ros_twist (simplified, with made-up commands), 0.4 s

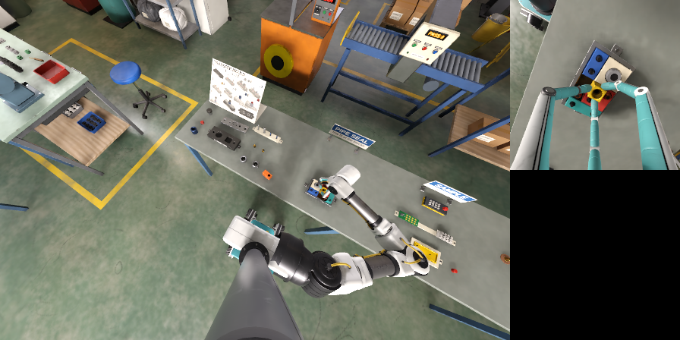R 447 -224 66, 3 1 -100, 100 -4 3, 24, tips 0 -14 199, 18 11 200, -19 10 199. Base. Camera 32 16 1066, 32 17 -93, 46 -89 -1

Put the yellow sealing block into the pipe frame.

twist: {linear: {x: 0.001, y: -0.001, z: -0.003}, angular: {x: 0.00, y: 0.00, z: 0.00}}
gripper: {position: 0.029}
thumb: {thumb_x: 0.000, thumb_y: -0.018, thumb_z: 0.001}
index: {index_x: 0.031, index_y: 0.015, index_z: 0.006}
middle: {middle_x: -0.031, middle_y: 0.013, middle_z: 0.006}
cmd_vel: {linear: {x: 0.000, y: 0.000}, angular: {z: 0.000}}
